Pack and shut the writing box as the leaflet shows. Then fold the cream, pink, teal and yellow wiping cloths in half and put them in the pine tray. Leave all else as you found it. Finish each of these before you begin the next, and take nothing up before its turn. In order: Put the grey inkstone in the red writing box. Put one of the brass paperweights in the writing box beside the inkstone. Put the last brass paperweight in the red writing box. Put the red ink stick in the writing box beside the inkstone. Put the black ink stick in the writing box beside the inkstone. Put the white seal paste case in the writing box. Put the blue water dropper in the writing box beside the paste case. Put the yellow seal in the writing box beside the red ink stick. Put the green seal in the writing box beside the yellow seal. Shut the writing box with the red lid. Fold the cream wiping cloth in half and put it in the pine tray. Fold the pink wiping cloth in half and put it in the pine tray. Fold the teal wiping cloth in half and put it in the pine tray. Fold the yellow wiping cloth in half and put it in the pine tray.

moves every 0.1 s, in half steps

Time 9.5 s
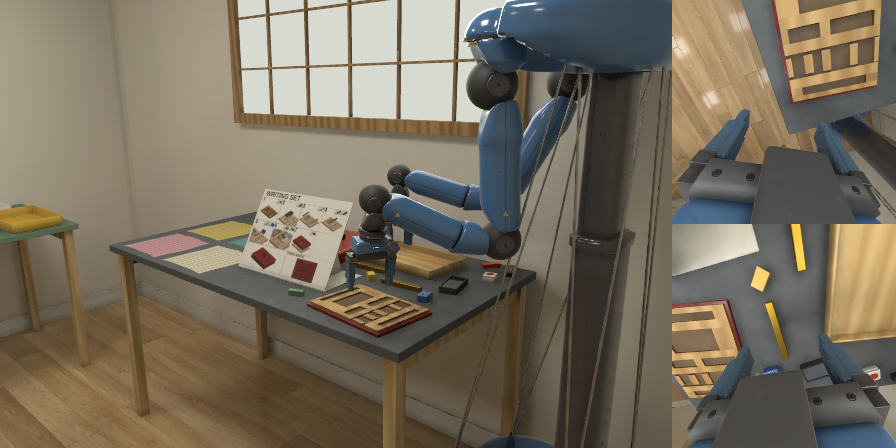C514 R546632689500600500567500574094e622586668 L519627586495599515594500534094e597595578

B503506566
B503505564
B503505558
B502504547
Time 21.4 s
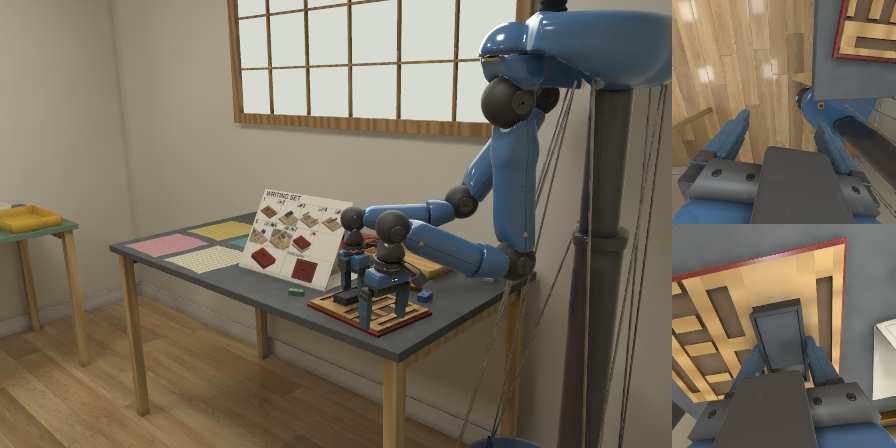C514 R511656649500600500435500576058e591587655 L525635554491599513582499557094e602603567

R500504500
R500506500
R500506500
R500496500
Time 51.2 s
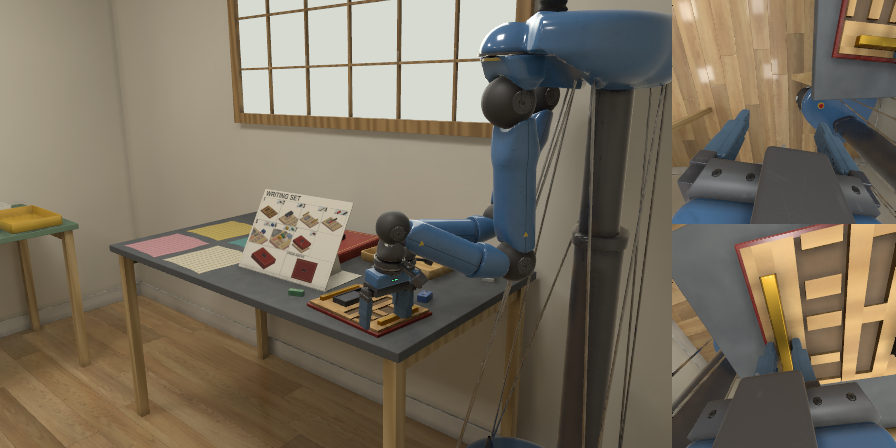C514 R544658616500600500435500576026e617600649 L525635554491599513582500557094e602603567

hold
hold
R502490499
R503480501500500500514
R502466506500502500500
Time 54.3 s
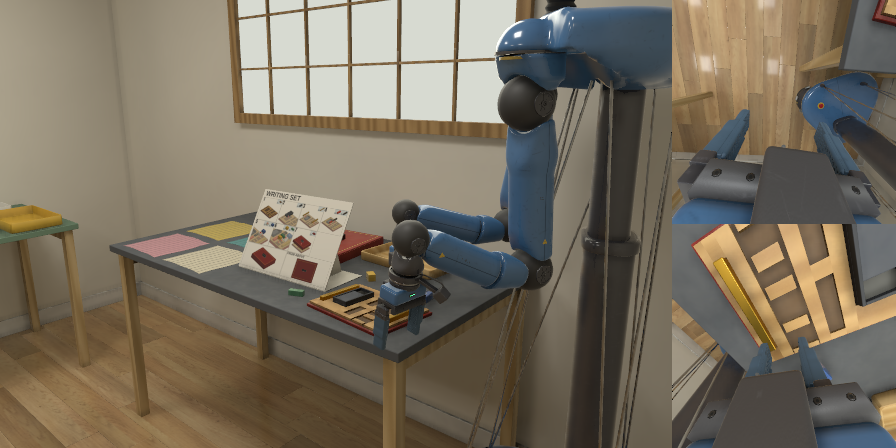C514 R547648629500600500455500589040e623603644 L531635529490599512575500566094e607603550

R508498554500508500500 B493515520
R512500555500508500500 B493514519
R511500557500508500500 B493514520
R510500557500508500500 B493515520
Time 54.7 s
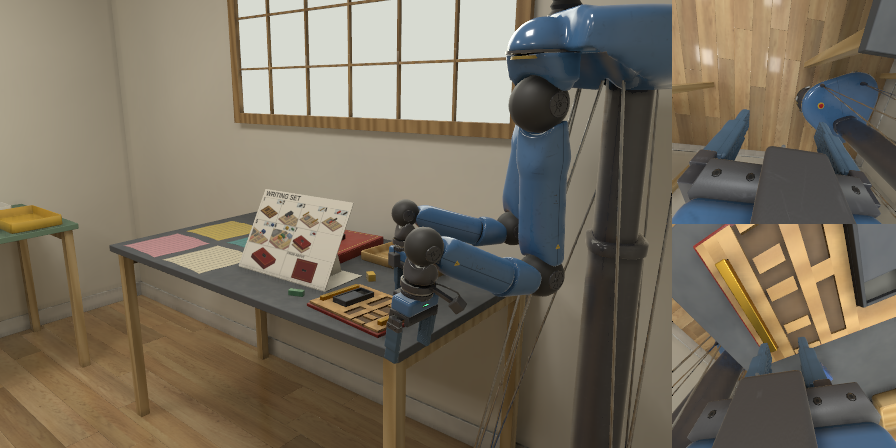C514 R546647628500600500455500589040e624604639 L535635515489599512571499570094e610603541

R511500555502508500500 B494515520
R510498553502508500500 B494514519
R507498552502508500500 B494514519
R508500549500506500500 B494514518
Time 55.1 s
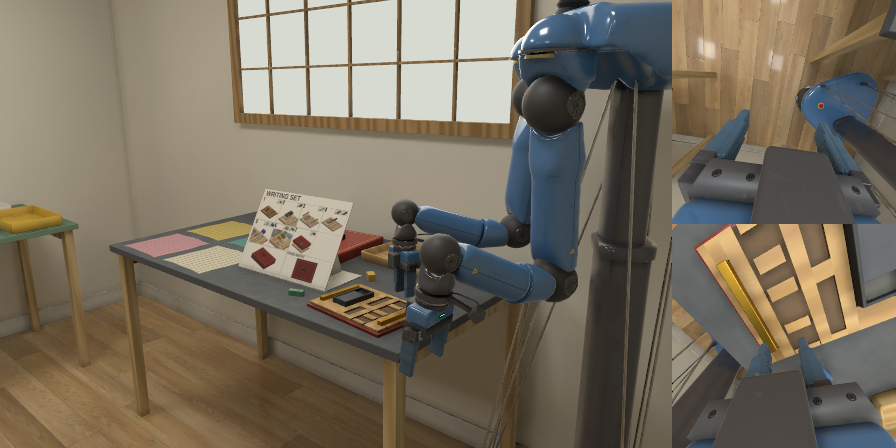C514 R546647628500600500455500589040e624604632 L540635504489599511567499574094e613603533

R509500547500506500500 B494513517
R508500545500506500500 B494511516
R507500542502506500500 B495511515
R506500538502506500500 B496510513
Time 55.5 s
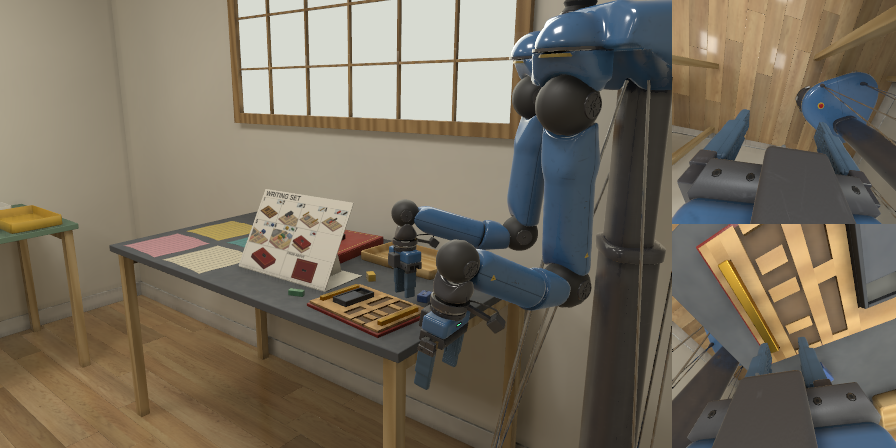C514 R546647627500600500455500589040e624604626 L546635492488599510563499578094e617603526

R506500534500504500500 B496509512
R505500530500504500500 B496508511
R505500524 B497507509
R504500518500502500500 B498505507
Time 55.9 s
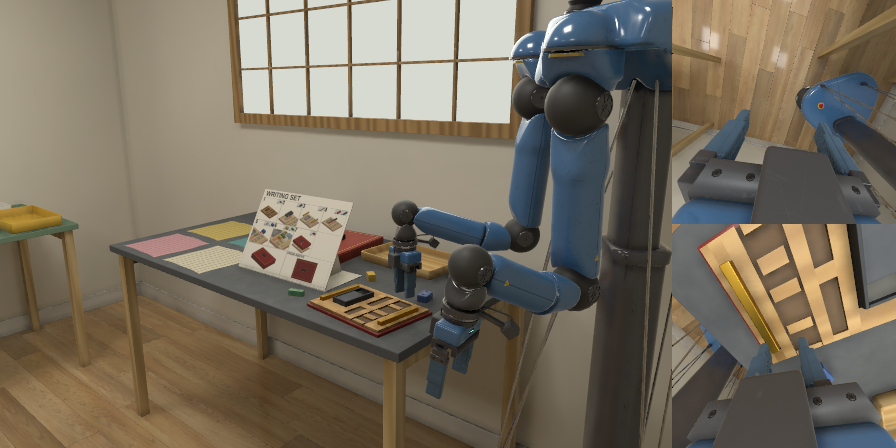C514 R546647627500600500454500589040e624604622 L549635485488599510560499580094e619603521

R502500514500502500500 B499503505
R500500510 B499502503
hold
R500500502
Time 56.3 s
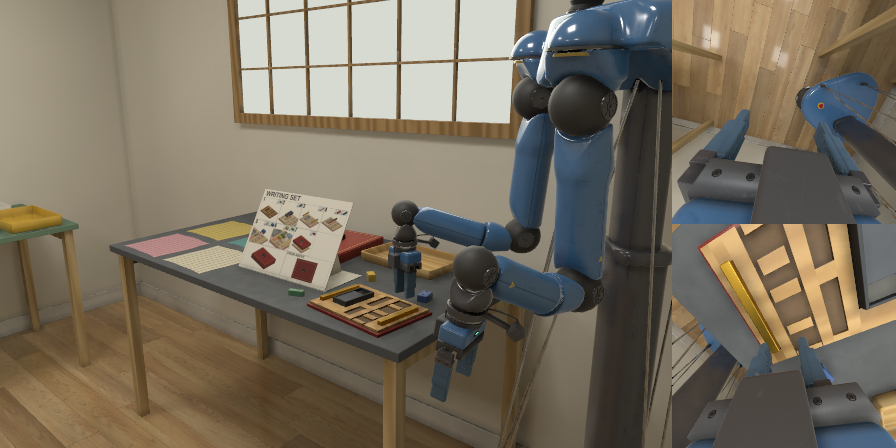C514 R546647627500600500454500589040e624604621 L550635483488599510559499581094e620603520

hold
hold
R502500504500504500504
R506500508500510500500
R510498518500516500500
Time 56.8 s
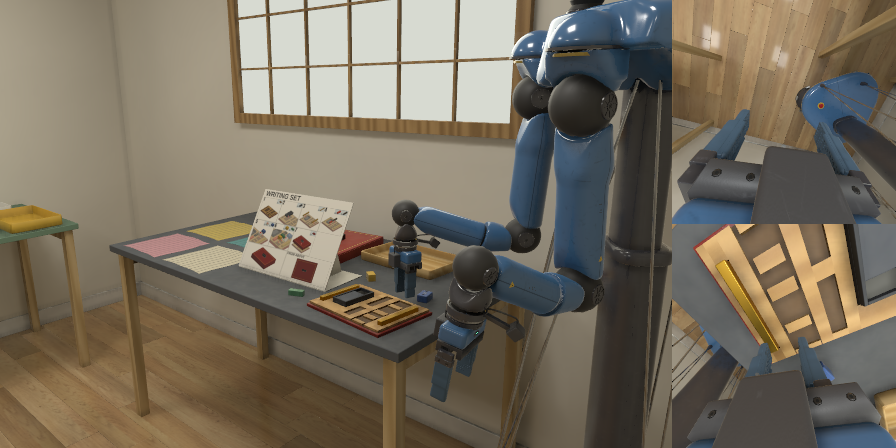C514 R547648628500600500456500590040e625604621 L550635483488599510559499580094e620603520

R514498526500524500500
R516500532500532500500
R518500536500534500500
R520500536500536500500
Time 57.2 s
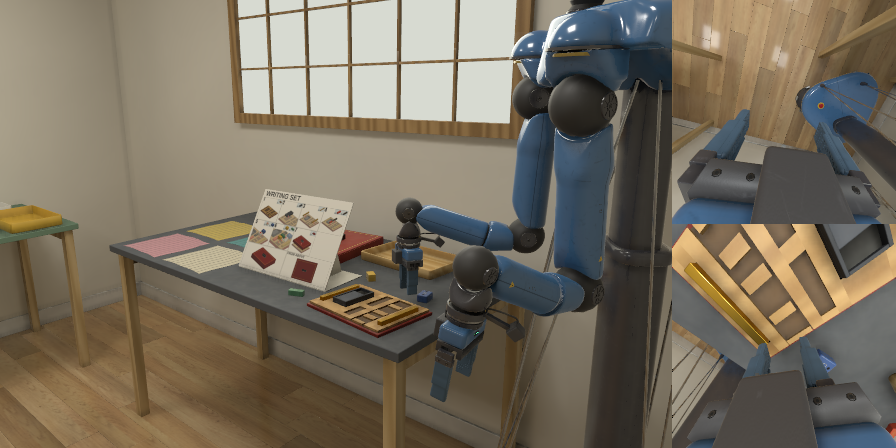C514 R550647635500600500478500598044e627604621 L550635483488599510559499580094e620603520

R520500536500536500500
R520500538502536500500
R520500538502536500500
R520500538500536500500
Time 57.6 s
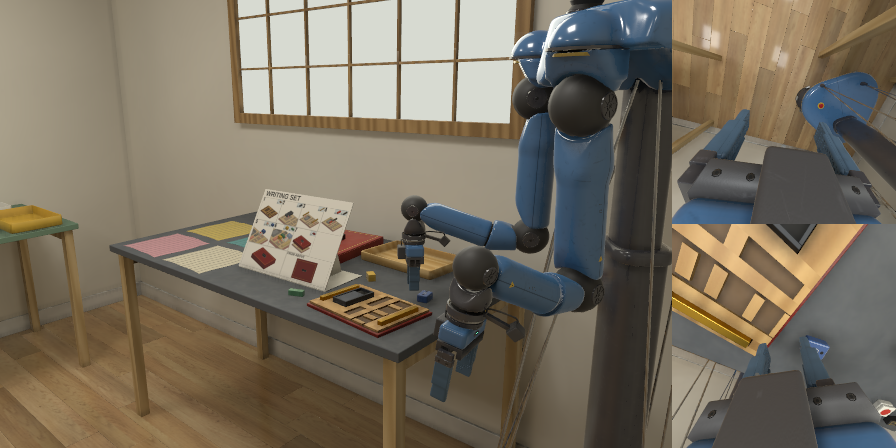C514 R555648643500600500506500600044e630604620 L550635483488599510559499580094e620603520

R520498538500536500500
R520498536500536500500
R520500536500536500500
R520500538502536500500
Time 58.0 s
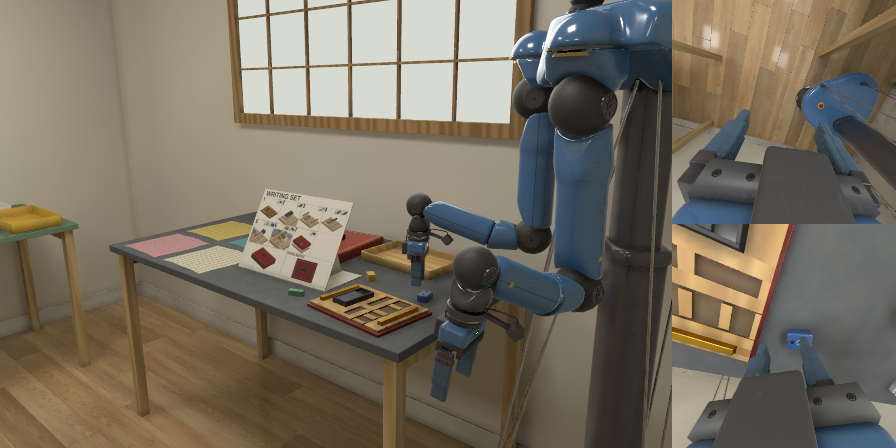C514 R559647651500600499534501594044e631604619 L550635483488599510559499580094e620603520

R520500538502536498500
R520500536500536498500
R520500536500536500500
R520500538500536500500
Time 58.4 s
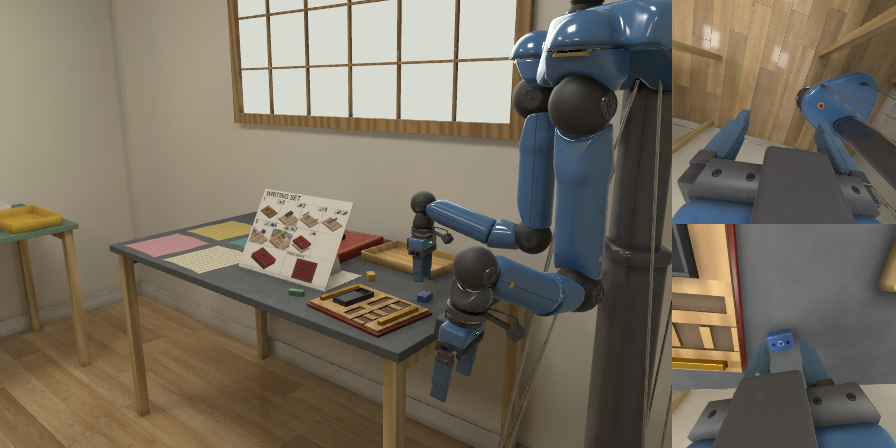C514 R563647658500600499556500583044e631604619 L550635483488599510559499580094e620603520

R520500538500536500500
R520498538502536500500
R520498538502536500500
R518500536500536500500
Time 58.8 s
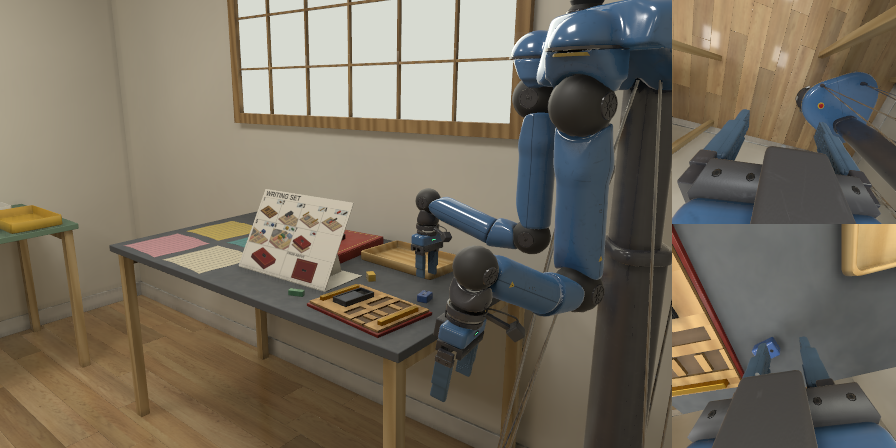C514 R569647668500600500579500562044e630604619 L550635483488599510559499580094e620603520

R520500536500536500500
R520500538500536500500
R520500536500536500500
R522500536502536498500
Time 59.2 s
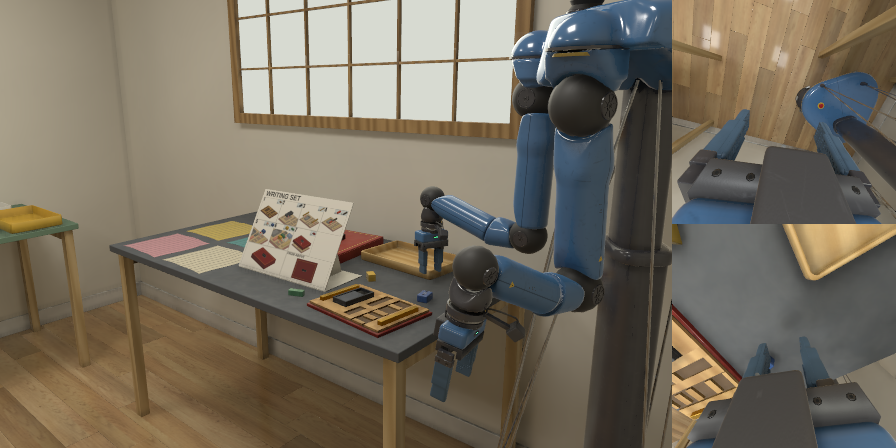C514 R573648676499600499593501537044e628604620 L550635483488599510559499580094e620603520

R524498536502536498500
R524498534500536500500
R526500534500536500500
R530500534500536500500
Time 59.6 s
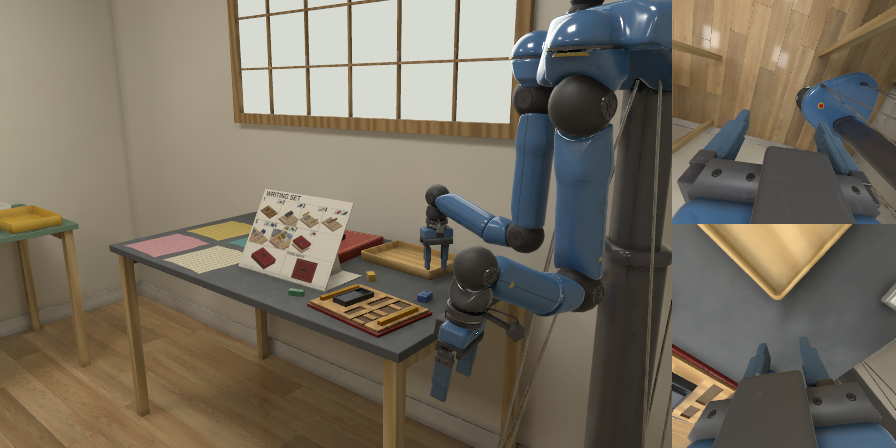C514 R578647684500600500599500510044e627604622 L550635483488599510559499580094e620603520

R532500534500536500500
R534500534502536500500
R536500534502536500500
R536498534500536500500
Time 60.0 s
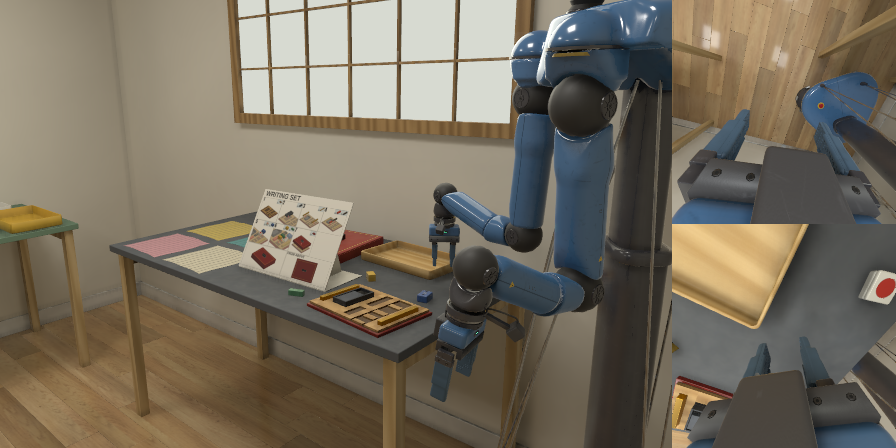C514 R586648691499600500598501482044e626604623 L550635483488599510559499580094e620603520

R536498534500536498500
R538500532500536498500
R538500532500536500500
R538500532500536500500
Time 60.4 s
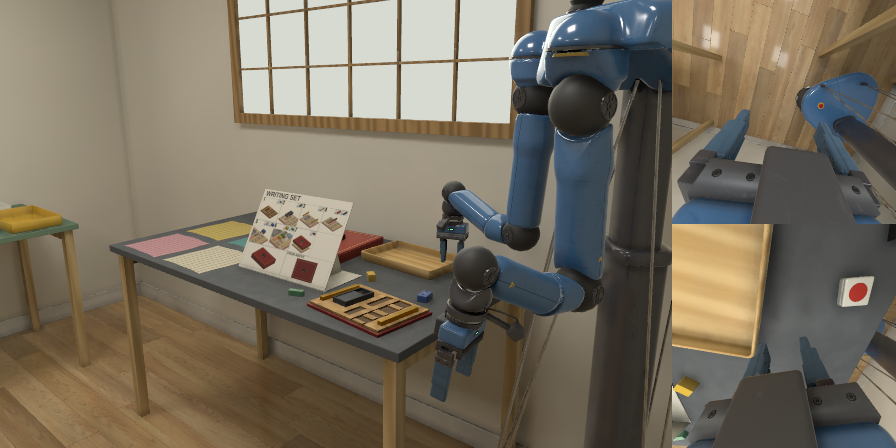C514 R594648698500600500589500455044e625604626 L550635483488599510559499580094e620603520

R538500532500536500500
R538500532500536500500
R538498532502536498500
R538498532502536498500
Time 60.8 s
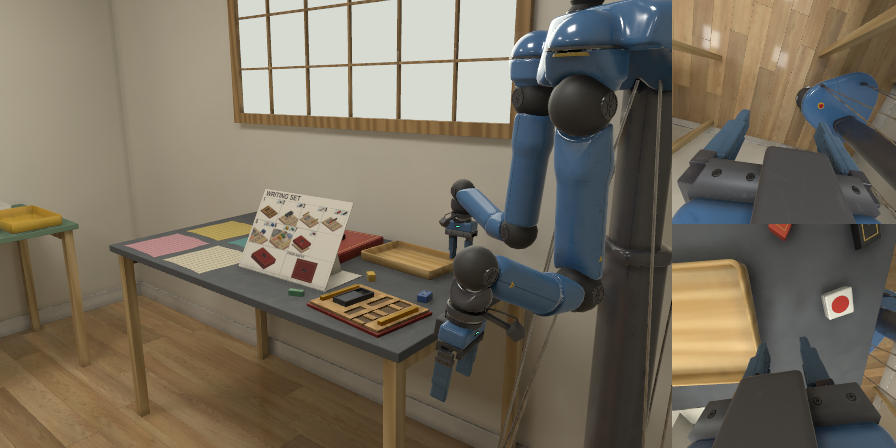C514 R603647705500600500574500432044e625604630 L550635483488599510559499580094e620603520

R536500532500536500500
R536500532500536500500
R538502532500536500500
R540504532500536500500
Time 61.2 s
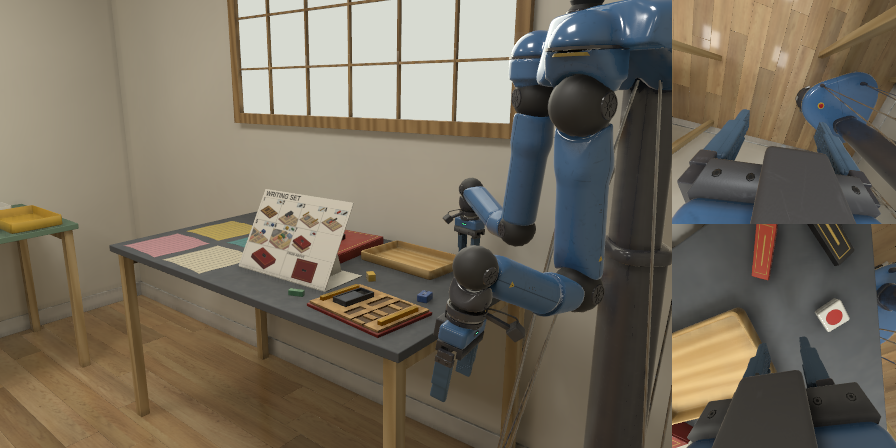C514 R610648711500600500555500416044e625603635 L550635483488599510559499580094e620603520

R542504534500534500500
R552508541500532498500
R563512547500530498500
R562514545500528500500
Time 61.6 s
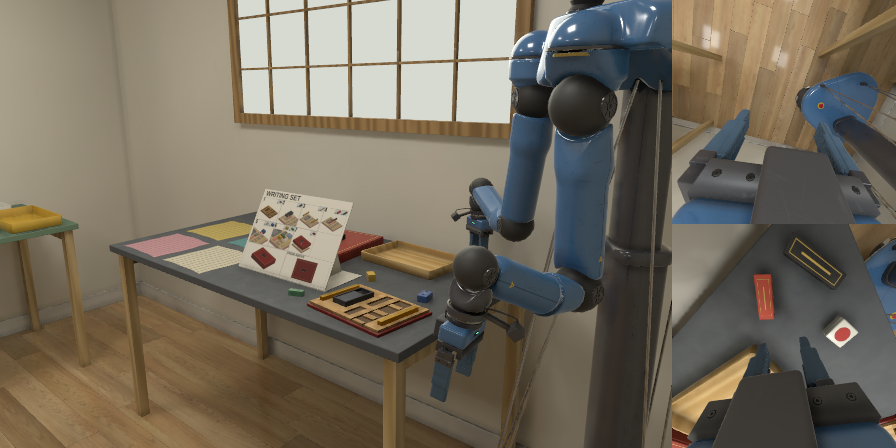C514 R623650721500600499529499404044e627601643 L550635483488599510559499580094e620603520

R554512539502524500500
R538508526502516500500
R522504516500510498500
R508502506
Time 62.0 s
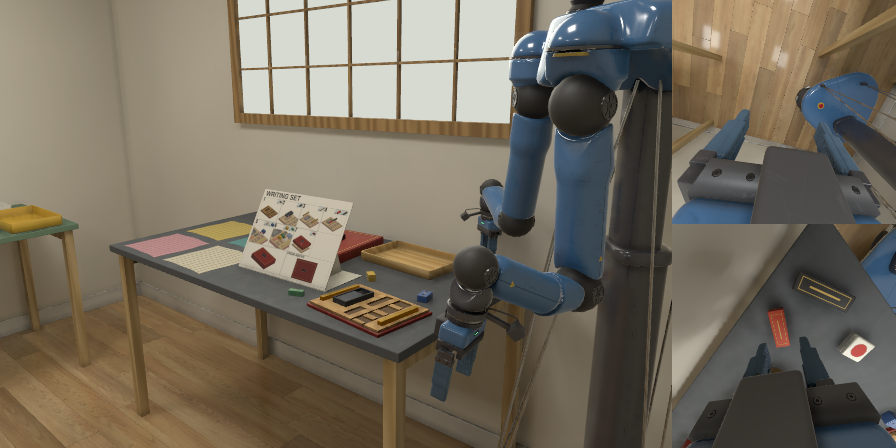C514 R632652728500600500515500401044e629600648 L550635483488599510559500580094e620603520

hold
hold
hold
hold
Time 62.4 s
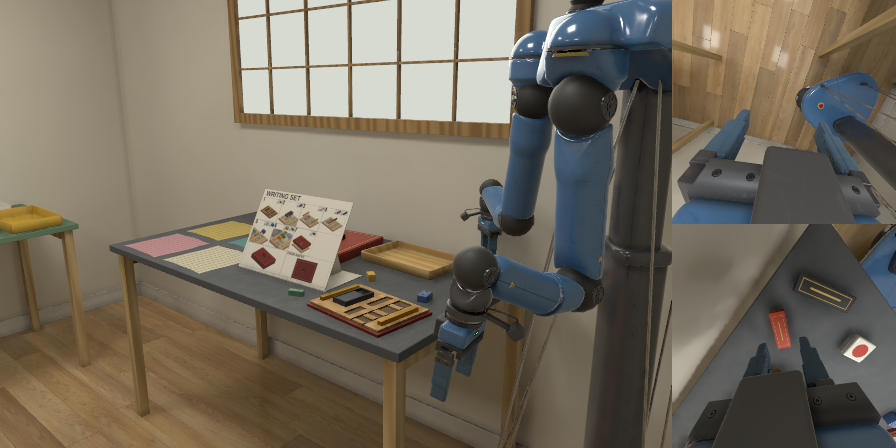C514 R632652728500600500515500401044e629600648 L550635483488599510559500580094e620603520

R502508502
R504518502502500502500
R506530502
R504536502
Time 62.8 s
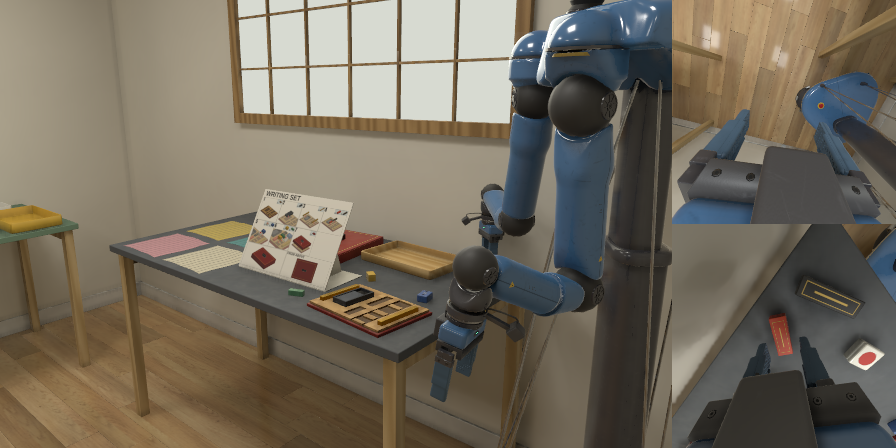C514 R633657728499600500515500401044e629600648 L550635483488599510559499580094e620603520

R502532502
R500522502
R500510500
R500502500
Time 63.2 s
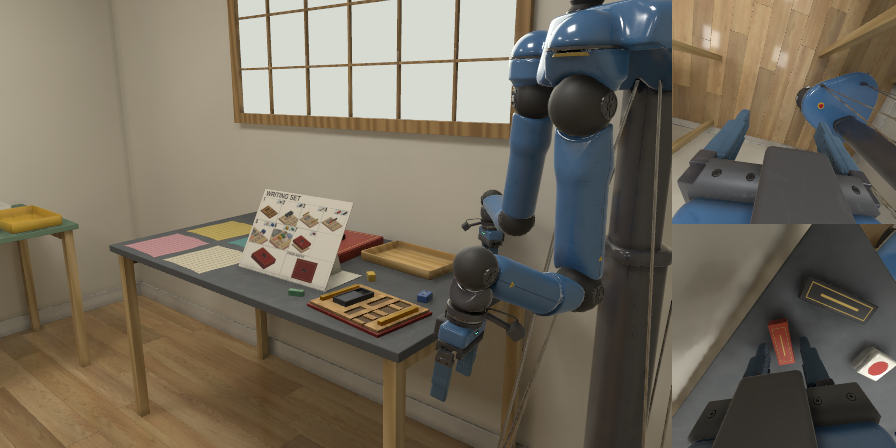C514 R633661729499600500515501401044e629600649 L550635483488599510559500580094e620603520

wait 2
R500500500500500500460
R500500500500500500460
R500500500500500500460
hold
R500498500500500500469
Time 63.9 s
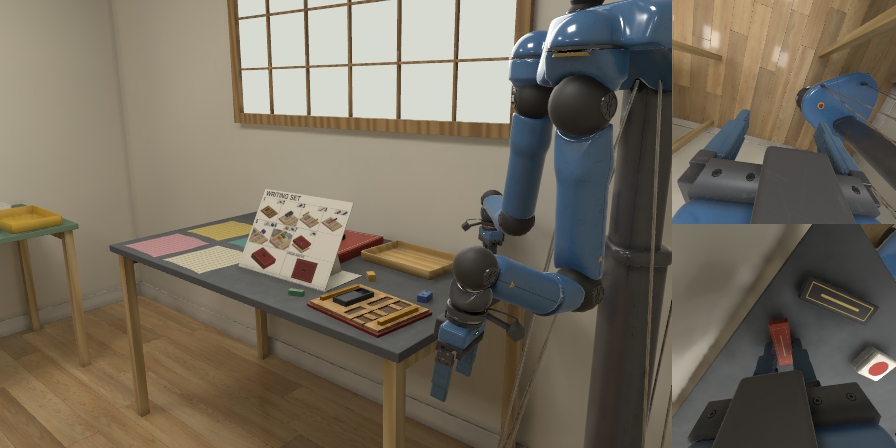C514 R633661729499600501515501401023e629600649 L550635483488599510559500580094e620603520

hold
hold
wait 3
R500490500
R500476498
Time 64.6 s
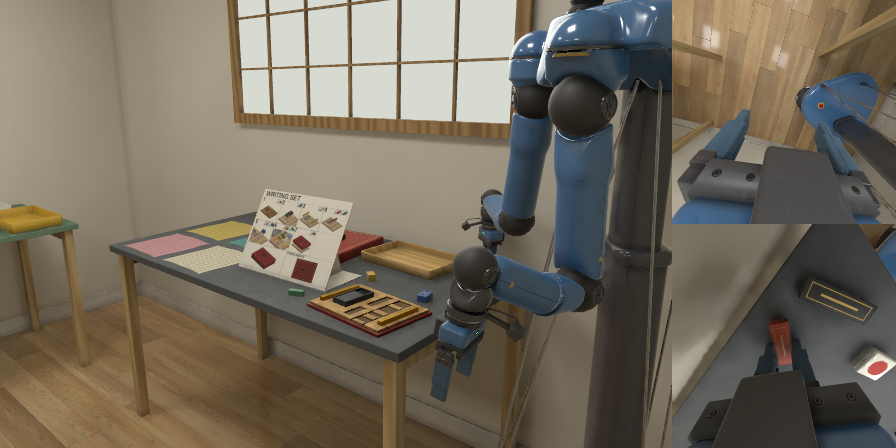C514 R633660729499600501515501401023e629600649 L550635483488599510559500580094e620603520

R496454496
R488440490
R464450470500496500500
R439470449498492498500
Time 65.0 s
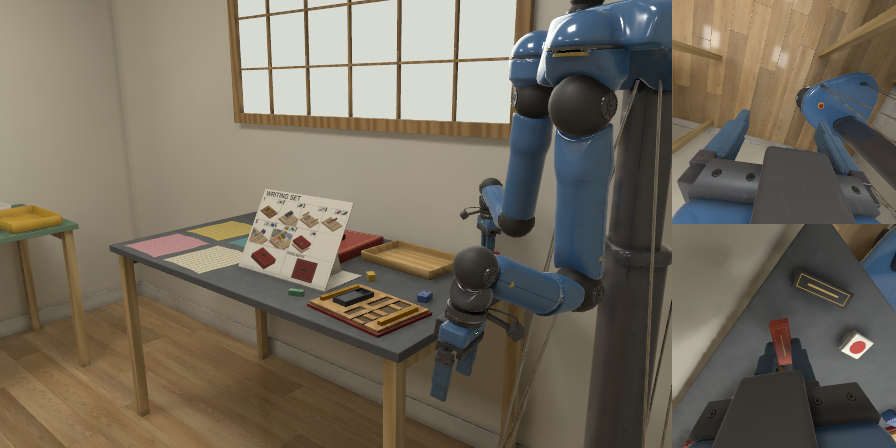C514 R629650726499600501516501401023e628601646 L550635483488599510559500580094e620603520

R425486439498490498500
R423496437500490500500
R423500435500490502500
R423500437498490502500
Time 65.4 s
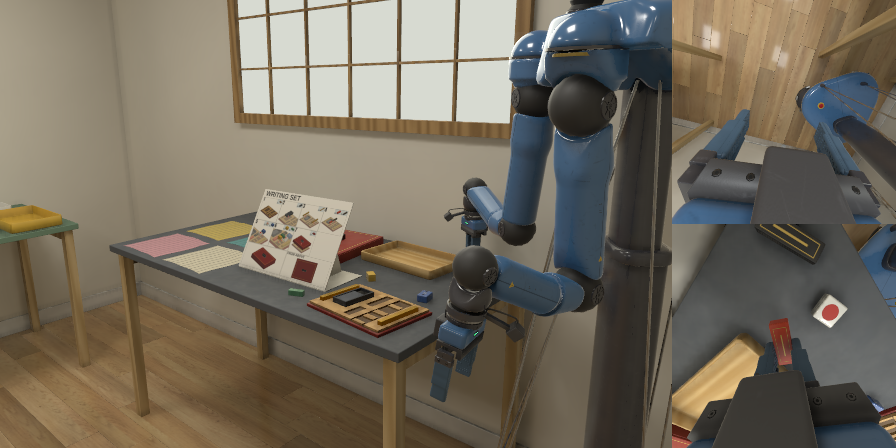C514 R615648714501600501523501403023e625603634 L550635483488599510559500581094e620603520

R425500437498490500500
R425502437498490500500
R423502437500490502500
R423502437500490502500
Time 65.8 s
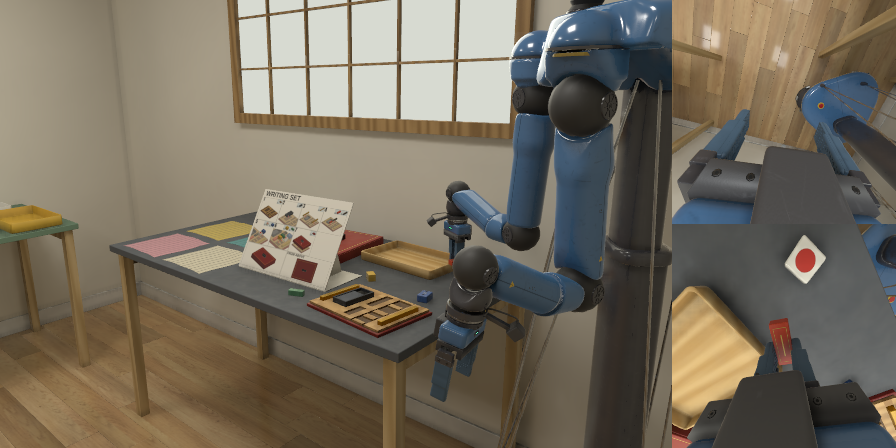C514 R596648698501600500531500405023e626604625 L550635483488599510559500580094e620603520

R423500437498490500500
R423500435498490500500
R423500437500490502500
R423502437500490502500
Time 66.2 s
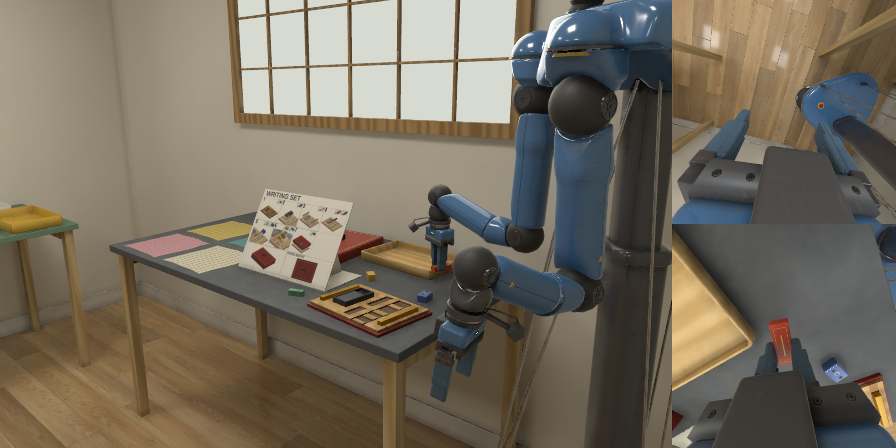C514 R579648684501600501538500408023e627604622 L550635483488599510559500580094e620603520

R425502437498490502500
R423502437498490502500
R423500437498490500500
R423500437500490500500
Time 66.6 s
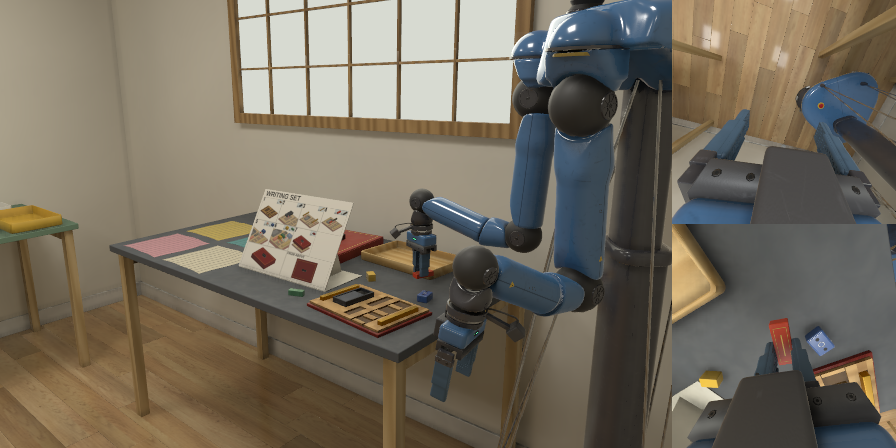C514 R564648671501600500545500411023e625604623 L550635483488599510559500580094e620603520

R421500437500490502500
R421502437498490502500
R421500437498490500500
R421500437500490500500
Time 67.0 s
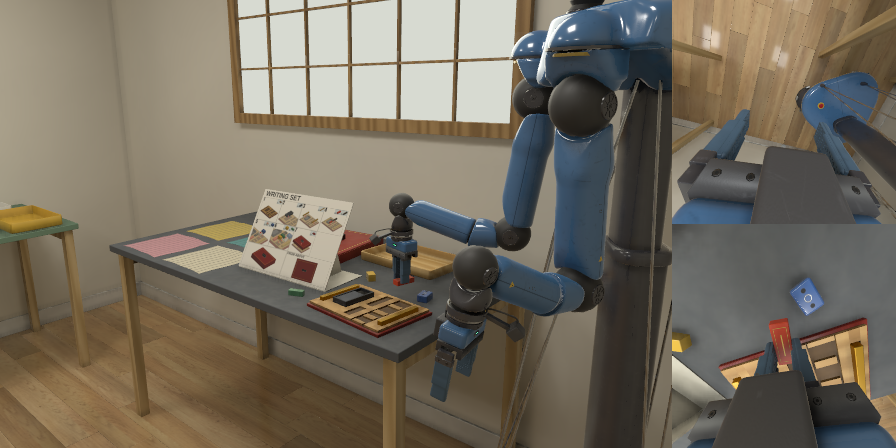C514 R545648655501600500552500415023e618603625 L550635483488599510559500580094e620603520

R421500437500490502500
R423500437498490502500
R423500437498490500500
R423500437500490500500
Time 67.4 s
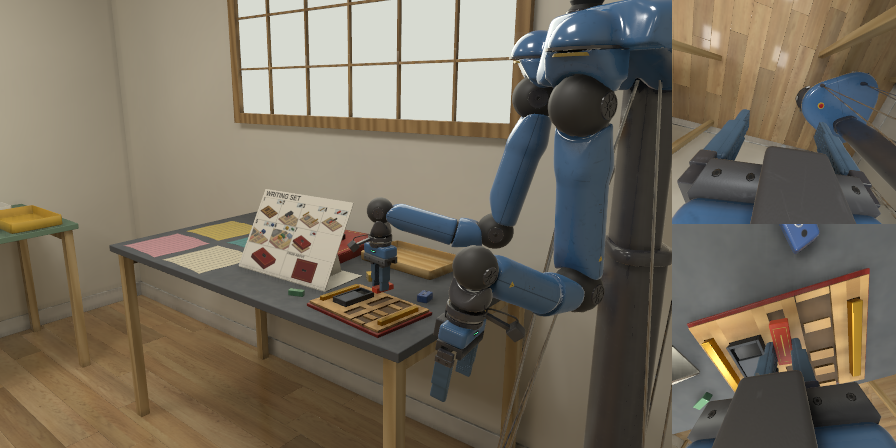C514 R531649643501600500558500418023e606601625 L550635483488599510559500580094e620603520

R423500437500490502500
R425502439498490502500
R439514449498492500500
R456528462
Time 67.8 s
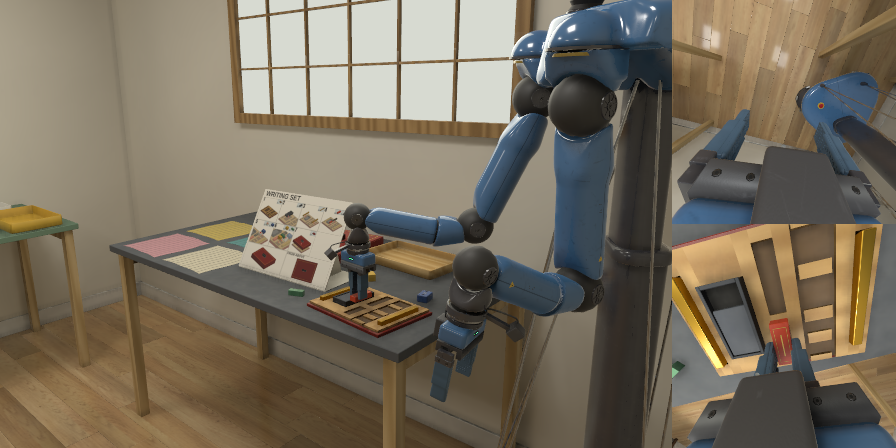C514 R513650628501600500564499423023e592597623 L550635483488599510559500581094e620603520

R478532482500498502500
R494524496
R502512502
hold
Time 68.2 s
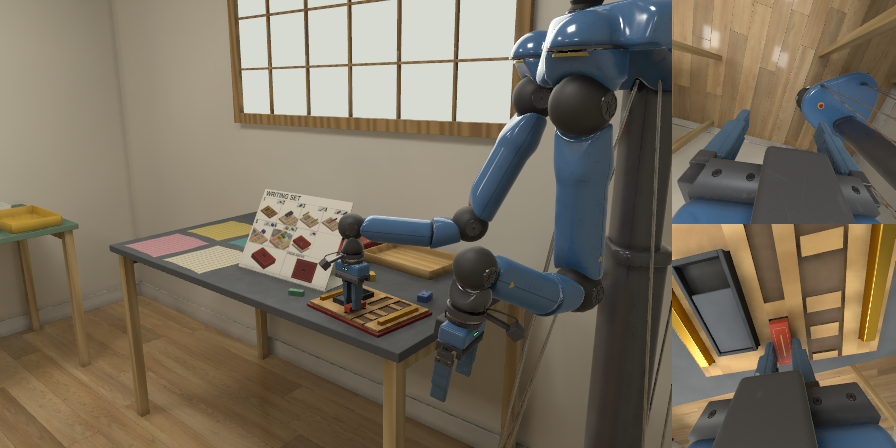C514 R510656626500600500565500424023e590596622 L550635483488599510559499580094e620603520

R500500500
hold
hold
hold
